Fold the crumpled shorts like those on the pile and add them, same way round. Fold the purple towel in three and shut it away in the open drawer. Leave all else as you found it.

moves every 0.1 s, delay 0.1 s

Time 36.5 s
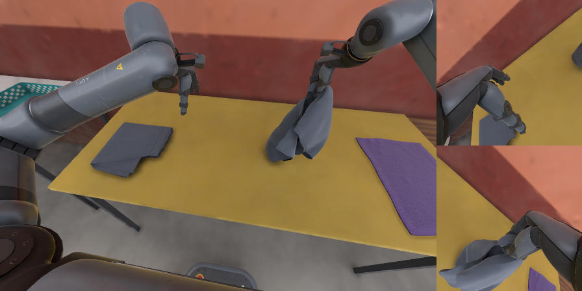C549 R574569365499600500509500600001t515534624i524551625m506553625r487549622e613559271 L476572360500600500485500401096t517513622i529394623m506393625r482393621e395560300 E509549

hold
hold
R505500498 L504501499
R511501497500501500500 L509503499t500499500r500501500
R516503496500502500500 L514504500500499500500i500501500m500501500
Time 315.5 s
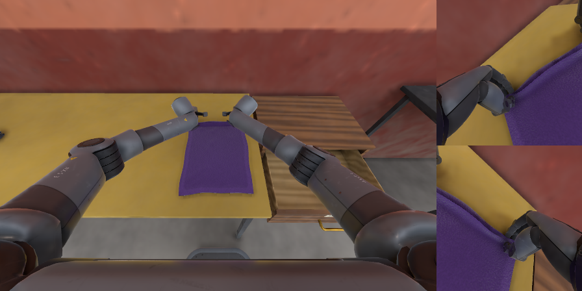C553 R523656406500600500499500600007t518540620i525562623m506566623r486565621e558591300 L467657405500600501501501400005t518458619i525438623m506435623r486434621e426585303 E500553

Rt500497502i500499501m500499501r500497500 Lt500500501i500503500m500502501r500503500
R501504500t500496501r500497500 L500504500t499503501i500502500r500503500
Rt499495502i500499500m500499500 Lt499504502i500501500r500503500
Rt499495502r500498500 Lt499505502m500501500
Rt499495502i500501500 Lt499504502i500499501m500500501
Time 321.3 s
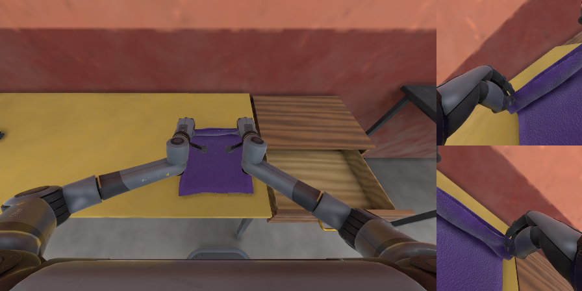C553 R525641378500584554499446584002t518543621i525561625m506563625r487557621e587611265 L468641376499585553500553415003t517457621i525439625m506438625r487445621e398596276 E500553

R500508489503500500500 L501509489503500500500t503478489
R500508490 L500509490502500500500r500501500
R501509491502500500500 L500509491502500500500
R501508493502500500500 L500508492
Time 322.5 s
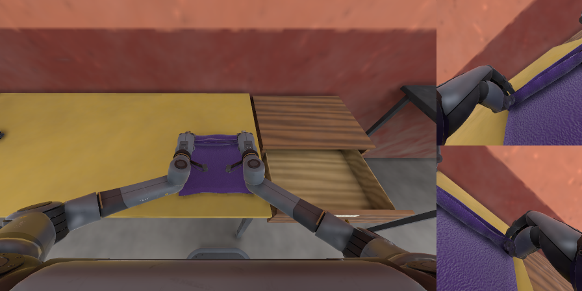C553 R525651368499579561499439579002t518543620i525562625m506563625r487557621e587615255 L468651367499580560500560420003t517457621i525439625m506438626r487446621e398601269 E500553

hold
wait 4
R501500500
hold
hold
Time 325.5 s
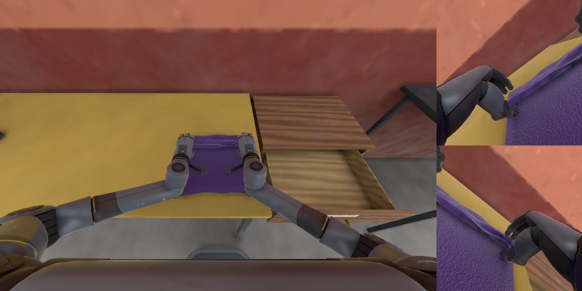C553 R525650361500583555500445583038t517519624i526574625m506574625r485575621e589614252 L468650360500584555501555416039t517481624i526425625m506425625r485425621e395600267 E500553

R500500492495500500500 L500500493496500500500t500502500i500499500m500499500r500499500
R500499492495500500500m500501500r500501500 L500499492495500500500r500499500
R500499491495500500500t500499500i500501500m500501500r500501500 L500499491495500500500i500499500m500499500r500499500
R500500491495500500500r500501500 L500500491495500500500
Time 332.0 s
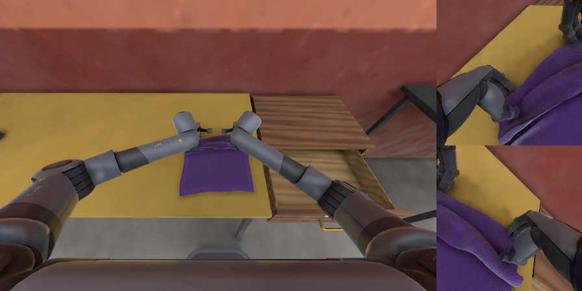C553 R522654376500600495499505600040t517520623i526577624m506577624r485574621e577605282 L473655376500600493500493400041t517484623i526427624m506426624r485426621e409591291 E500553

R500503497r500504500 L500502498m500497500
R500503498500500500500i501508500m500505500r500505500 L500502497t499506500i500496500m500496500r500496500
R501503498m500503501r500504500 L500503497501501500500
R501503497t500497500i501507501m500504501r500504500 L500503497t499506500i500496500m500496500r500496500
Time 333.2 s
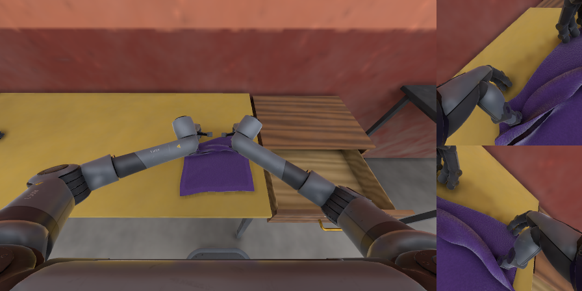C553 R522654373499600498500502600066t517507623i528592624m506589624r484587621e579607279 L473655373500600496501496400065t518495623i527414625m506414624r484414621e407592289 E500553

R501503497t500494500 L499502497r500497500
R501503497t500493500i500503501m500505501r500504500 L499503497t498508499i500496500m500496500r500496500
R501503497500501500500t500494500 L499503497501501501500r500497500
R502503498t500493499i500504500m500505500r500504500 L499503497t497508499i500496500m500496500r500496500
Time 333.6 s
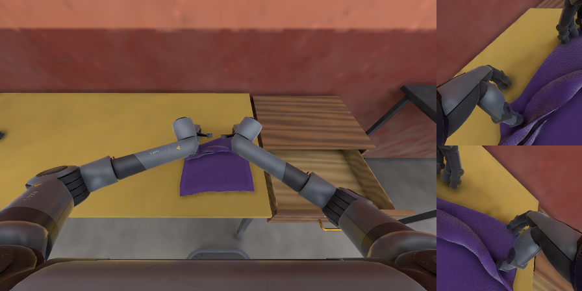C553 R521654372500600499499501600077t517500624i528595625m506594625r483591621e579607278 L473655372501600497501497400074t518500623i528410625m506409624r484410621e406593288 E500553

R502504498500500500500m500504500 L499503497501500500500
R501504497t500494499i500505499m500506500r500504500 L498503497501500500500t497508499i500496500m500496500r500496500
R501503497 L498503497m500497500
R502503497t500495500i501505499m500506500r500504500 L499504497t497508499i500496500m500496500r500496500
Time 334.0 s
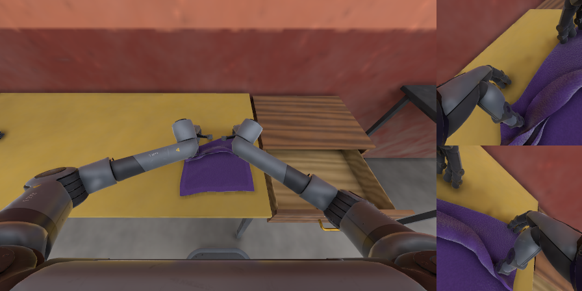C553 R521654371499600500499500600086t517495623i528598625m506598625r483595621e580608277 L473655371501600498501498400083t518505623i528406625m506405624r483405621e405593287 E500553

R502503498500501500500t501496500m500505500 L499504497501500500500m500497500r500497500
R502504498t501495499i501505499m500507499r500504500 L499503496t497507498i500496500m500496500r500496500
R502503498500501499500m500506500 L499504496501501501500m500497500r500497500
R501503497t500495498i500504500m500508500r500504500 L499504496502501501500t497507497i500496500m500496500r500496500
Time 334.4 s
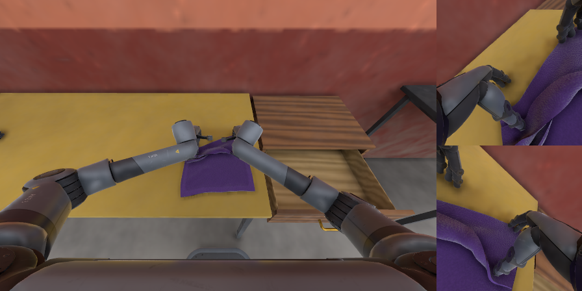C553 R521654370499600501499499600094t517491623i529603624m506601624r483599621e581608276 L473655370501600499501499400092t517509623i528401625m506401625r483401621e405593286 E500553

R501503497 Lm500497500
R501504498500500500500t500495498m500507499r500504500 L499504497t497507497i500497499m500496500r500496500
R502504498i500499500m500506499 L499504496t497507497m500497500
R502503498500501500500t501499499m500506499r500502500 L498503496t497505498
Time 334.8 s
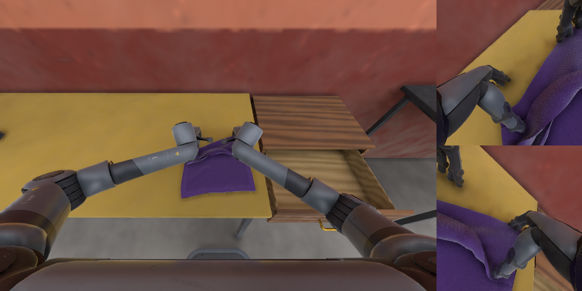C553 R521655369499600502499498600096t517487621i529606623m506606625r482604621e581609275 L473656369500600500501500400096t517512622i529397624m506397625r482397621e404594286 E500553

R502503498i500501500m500506499r500503500 L498503497502501500500t497506497i500497499m500497500r500497500
R501503498t501501501 L499503498t497504498
Rt501503501 L499503498t497502499
R501503499500500500500t500504501m500501500 Lt498499500
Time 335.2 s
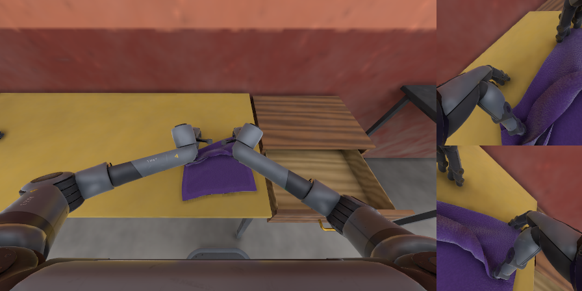C553 R522655368499600502500498600096t518488621i529607623m506611624r482607621e582609274 L473656368501600501501501400096t516515620i529394623m506393625r482393621e404594284 E500553

Rt500505501m500499501 Lt498497501
Rt500505502m500498501 Lt499496501
Rt500504501m500497501 Lt499494502
Rt500503501m500497501 Lt499493502
Ri500499500m500497501 Lt499492502
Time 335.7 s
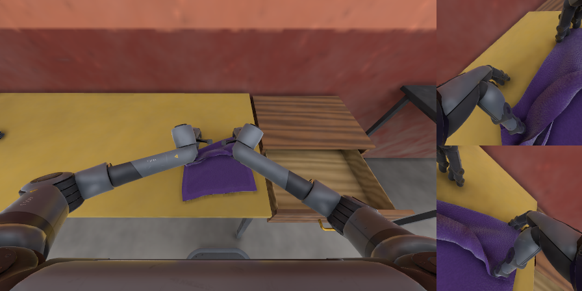C553 R522655368499600502499498600096t518490622i529607623m506610624r482607621e582609274 L473656367501600501501501400096t516513621i529394623m506393625r482393621e404594285 E500553

Lt500492502
Rt500502500m500497500
Rm500497500 Lt500495501
Rm500497500 Lt500496501
Rt500502501 Lt500497501
Lt500498500
Ri500501500
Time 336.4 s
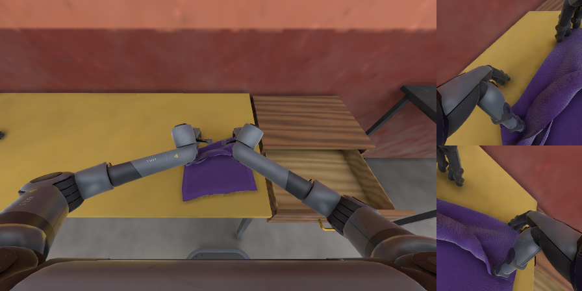C553 R522655368499600502499498600096t518491622i529606623m506607624r482607621e582609274 L473656367500600501500501400096t517510622i529394623m506393625r482393621e403594285 E500553

Rt499502500 L499504501t500497501
Rt499501500
L499503502
Rt499502500 L499503503t500497501
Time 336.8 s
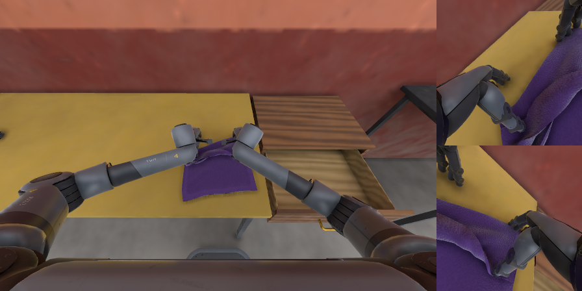C553 R522655368499600502499498600096t518491622i529607623m506607624r482607621e582609274 L473656367500600501500501400096t517510622i529394623m506393625r482393621e403594285 E500553

L499502504502500500500
Rm500499501 L499501506503500500500t500497500
L499502508504500501500
Rt500502501 L500501509504500501500
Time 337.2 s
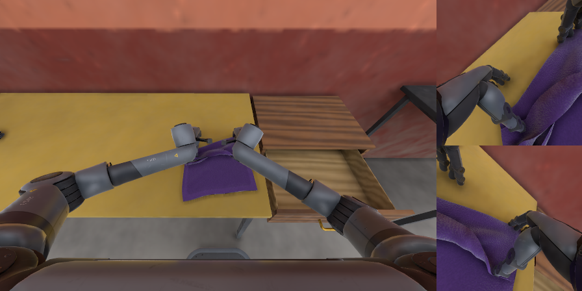C553 R522655368499600502499498600096t517491622i529607623m506607624r482607621e582609274 L473655369501600502500502400096t517511622i529394623m506393625r482393621e404594285 E500553

L500501509504500500500
L500501510504500500500
L500501510504500500500t501498501
Rt500501500 L500501510504500500500
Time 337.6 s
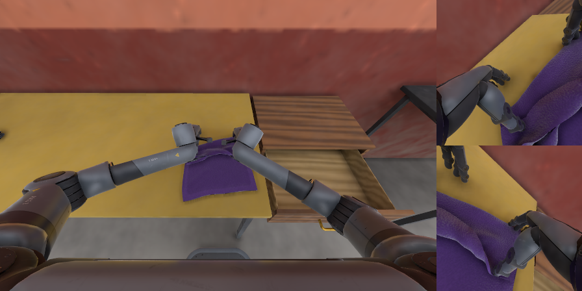C553 R522655368499600502499498600096t517491622i529607623m506607625r482607621e582609274 L473655372500600507500507400096t517510621i529394623m506393625r482393621e405594285 E500553

L500501510
L500501511
L500502511
L500502511
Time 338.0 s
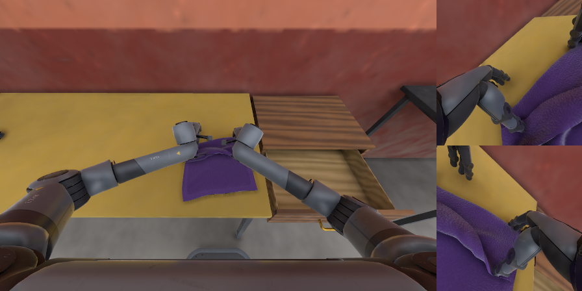C553 R522655368499600502499498600096t517491622i529607623m506607625r482607621e582609274 L473654376500600509500509400096t517511621i529394623m506393625r482393621e406594287 E500553

Rm500500499 L500501510
L500501510
L500501510
L500501511
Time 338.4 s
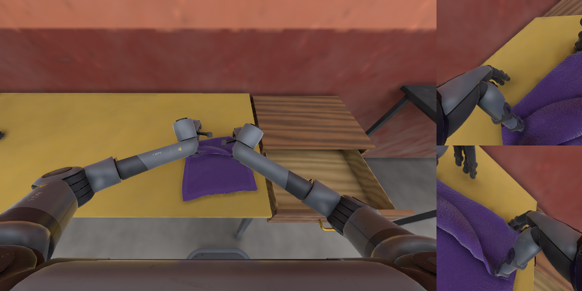C553 R522655368499600502499498600096t517491622i529607623m506607624r482607621e582609274 L473654380500600509500509400096t518510622i529394623m506393625r482393621e408594288 E500553

Rm500500501 L500501511
L500501510
L500501510t500498500
L500501510
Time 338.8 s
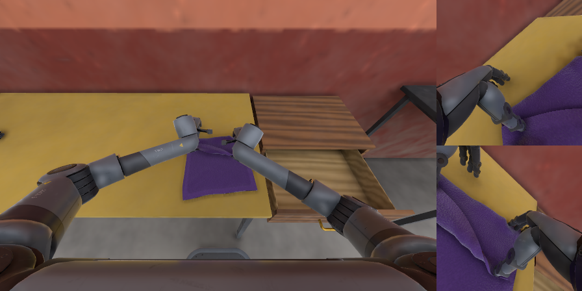C553 R522655368499600502499498600096t517491622i529607623m506607624r482607621e582609274 L473654384500600509500509400096t518510622i529394623m506393625r482393621e410594290 E500553

L500501510
L500502510t499499500
L500501510
L499501509
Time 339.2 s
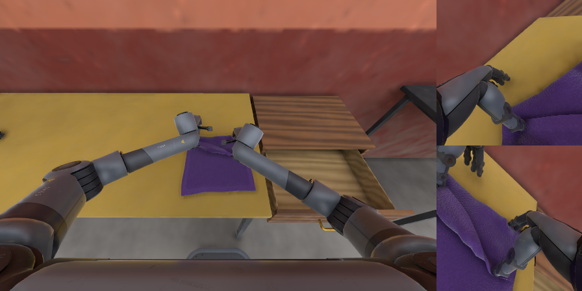C553 R522655368499600502499498600096t517491622i529607623m506607625r482607621e582609274 L473654387500600509501509400096t518510622i529394623m506393625r482393621e413593292 E500553

L499501507501500500500
L499501506t498498500
L500501504
hold
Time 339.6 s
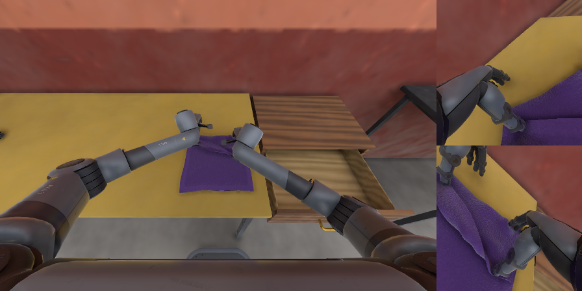C553 R522655368499600502500498600096t518491622i529607623m506607625r482607621e582609274 L473654390500600510501510400096t518510622i529394623m506393625r482393621e414593293 E500553

L500502501
hold
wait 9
R501501500t499502501i500499501r500499500 L500499501t498497501i500501501m500501500r500502500
R501498500t499504501i500497501m500497499r500497500 L500496501t498494502i500504502m500504500r500504500
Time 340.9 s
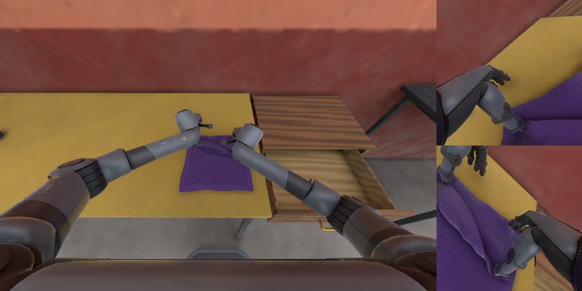C553 R522655368499600502500498600096t518491622i529607623m506607625r482607621e582609274 L473654391500600510501510400096t517509621i529394623m506393625r482393621e415593293 E500553

R501495500t499503501i500498501m500498500r500499500 L500494501t498497501i500501501m500501500r500501500
R500493500500500499500i500499500m500497499r500499500 L500492500499501500500t499497501i500501501m500501500r500501500
R500490500t499501500m500499500 L500490499t500499500
R500489499t500498500i500499500m500498500r500498500 L500489498t501502501i500501501m500502500r500502500
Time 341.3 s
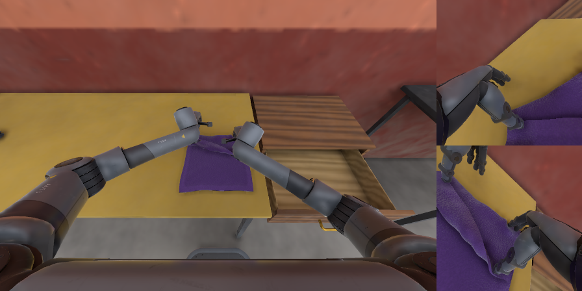C553 R522652367500600502500498600092t517494623i529603624m506604624r482605621e582609274 L473651390500600509500509400093t515505623i529397624m506395625r482396621e414592293 E500553

R500489499500501500500t500496500 L500489498499500500500t501504500
R500490499t500498501i500498501m500498501r500497500 L500490498t501502501i500503501m500503500r500502500
R500492499m500498500 L500492497499500500500i500502500
R501495497t500504500i500496500m500497500 L500495495499501500500t500496501i500501500m500502500
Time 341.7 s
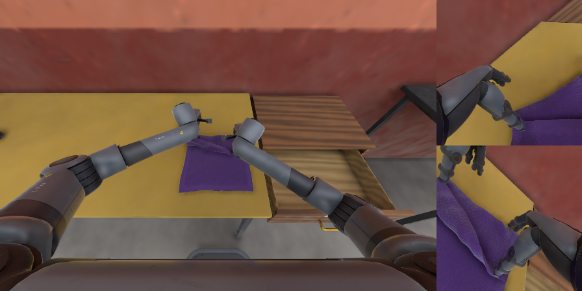C553 R522648367500600502501498600094t517492623i529602625m506602625r482602621e582608274 L473647389500600508500508400094t516509623i528400625m506398625r482398621e412590293 E500553

R501497493499500500500t500505501i500498500m500499500r500496500 L499496492t500498501i500499500r500504500
R501499489t500513502i500494501m500497500r501494500 L499497487499500500500t500491502i500501500m500503500r500505500
R502499484t500503500i500497500m500495500r500497500 L499498481498500500500t500499500i500499499m500505500r500503500
R503499479t500502500i500499500m500499500r500496500 L498499476498500500500t500498499i500502498m500505500r500504500e486499490
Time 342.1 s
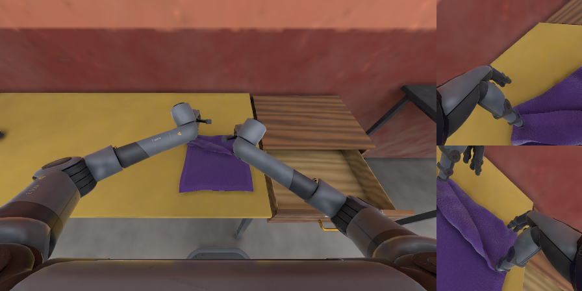C553 R522646363500600501501499600081t517501625i528597626m506599624r483597621e584608273 L472645385500600506499506400083t517502625i528404627m506401625r483402621e410590292 E500553

R503499476t500509500i500495500m500497500r500496500 L498498472i500503498m500505500r500504500e484499488
R502500474499500500500t500501499i500498499m500495500 L498499469498500500500t500496499i500504498m500505500e483500486
R502500474t500501499i500498499r500496500 L498499469i500501499m500505500r500504500
R502499475t500500499i500498499m500495500r500496500 L498500470498500500500t500495500i500504500m500505500r500504500
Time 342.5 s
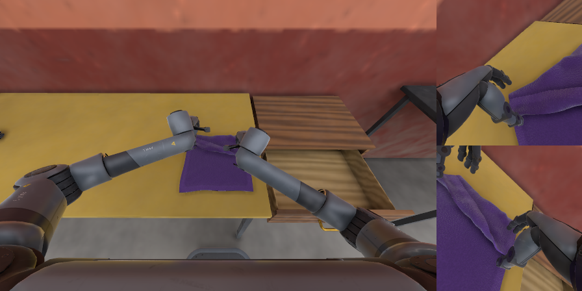C553 R523646353500600501501499600072t517505624i528593625m506594624r483593621e587610266 L471645373500600504499504400076t517500624i528409625m506407625r483406621e403590287 E500553

R502500478499500500500t500504500i500495500m500495500r500496500 L498500472t500495500i500505500m500505500r500504500
R502500481t500505500i499494500m500495500r500496500e508499490 L498500474498500500500t500494500m500505500r500504500
R502501485t500505500i499494500m500495500r500495500 L499501477t500495500i500504500m500505500r500504500
R501503488t500504500i499494500m500495500r500495500 L499502479t500495500i500505500m500505500r500504500
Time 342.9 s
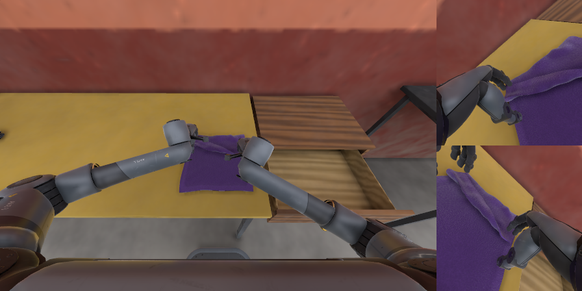C553 R524646344500600500501500600064t517508624i527588625m506588624r484588621e591611260 L470644361500600502500502400064t517494623i527413625m506413625r484411621e397591281 E500553

R501507489t500504500i499494500m500495500r500495500 L499504480499500500500t500495500m500505500r500504500
R500508489t500504500i499495500m500495500r500495500 L498505481t500495500i500505500m500505500r500504500
R500510490t500504500i500496500m500495500r500495500 L499506483499500500500t500496500i500504500r500505500e494499493
R500511492t500505500i500497500m500498500r500495500 L499507485t500497500i500502500m500501500r501507500
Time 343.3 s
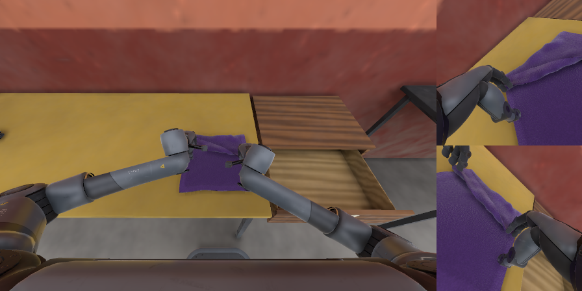C553 R524649339500600500501500600052t517512624i527581625m506582624r484582621e593611256 L470646352500600502500502400053t517488624i527419625m506419625r484416621e394592276 E500553

R501510496t500501500m500498500r500498500 L499507489499500501500t501488499i499507499m500504499
R501509498t500503500i500498500r500498500 L500508492t500497500i500502500m500502500
R500508501t501513498i499492499m500495499 L500509495t500492499i500505499m500504499
R500507503t500502500i500499500m500499500 L500509497t499503500i500499500m500500501
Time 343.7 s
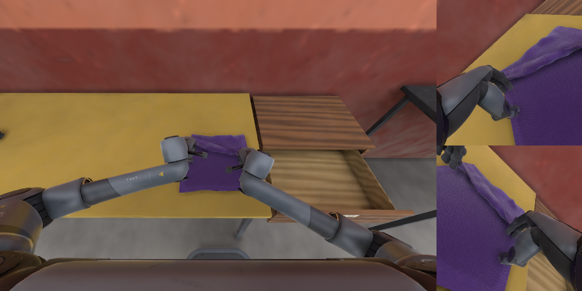C553 R525653337500600500501500600046t517516624i526578625m506579624r485578621e593612253 L470649348500600500500500400042t517481623i526424624m506422624r485422621e393592274 E500553

R500505505t500498500m500499500 L500509498
R500504506t499494501 L500509498
R500503506 L500507499
R500503506t500497501 L500504500
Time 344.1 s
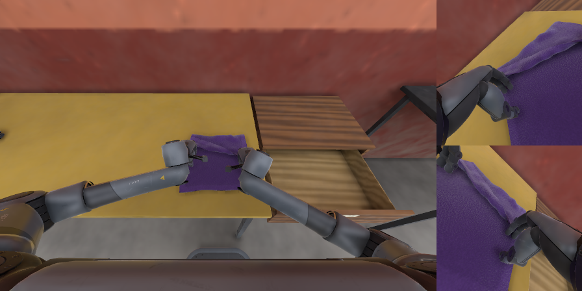C553 R525655340500600500501500600041t517518623i526575624m506576624r485578621e592612254 L470653347500600500500500400044t517483623i526423624m506422625r485422621e393594273 E500553

R501503506t500497500i500503501 L500502500
R501503507t500497500i500504501m500502501 L500502501
R501503507 L500502501
R501503506i500505500
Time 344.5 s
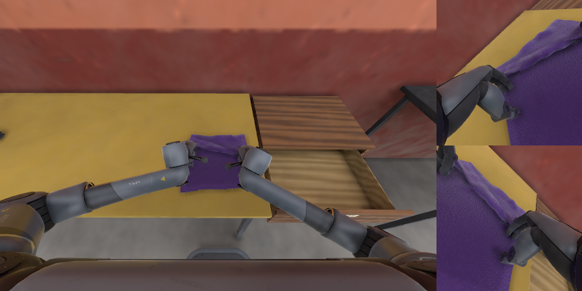C553 R525655343500600500500500600042t517517624i526575625m506576624r485578621e591612256 L469654347500600501500501400044t517483623i526423624m506422625r485422621e393595273 E500553

R501503506t500497500m500502501 L501501500
R501503506i501505500m500503501
R501503505i500505501 L500501501
R501503505 L500501501
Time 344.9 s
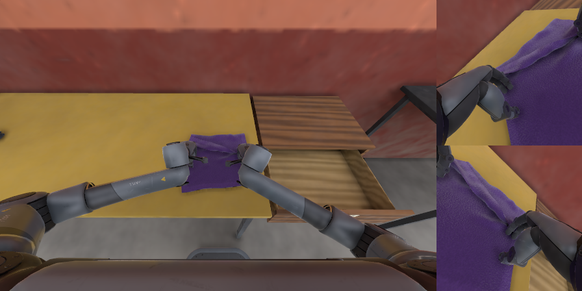C553 R525655345500600500500500600044t517516623i526577624m506576624r485578621e591612258 L470655347500600501500501400044t517483623i526423624m506422625r485422621e394595273 E500553

R501503505m500504501
R501503505
R501503504
R501504503i500504500
